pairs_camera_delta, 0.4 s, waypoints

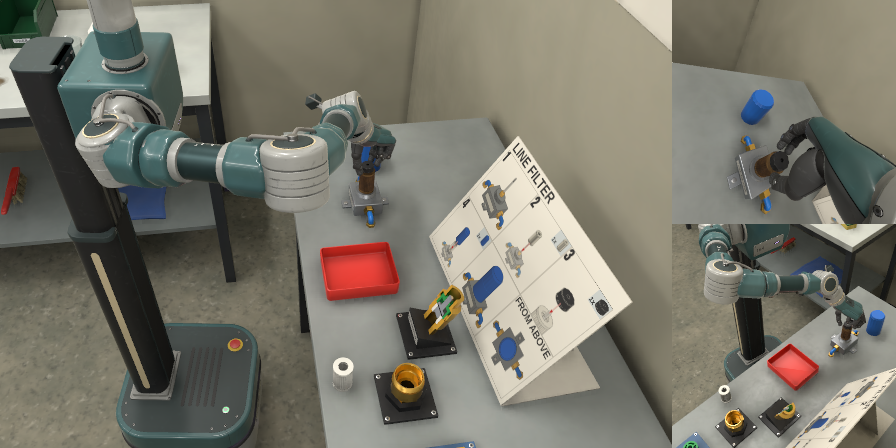R 71 -134 1340, -2 71 70, 66 -52 55, 35, tips 15 21 124, 24 71 125, 6 71 125, -10 42 58, -22 41 51. Base. Camera 968, 1 -71 -70

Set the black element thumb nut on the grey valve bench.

position x=+1 y=+0 z=+1 rotation rx=-0.8 ry=+32.0 rz=+31.5 grip=+5 thumb thumb_x=+0 thumb_y=-3 thumb_z=+0 index index_x=+0 index_y=+3 index_z=+0 middle middle_x=+0 middle_y=+3 middle_z=+0 ring ring_x=+0 ring_y=-2 ring_z=+7 little little_x=+1 little_y=-2 little_z=+7 | base forward=+0 left=+0 turn_left=+0.0
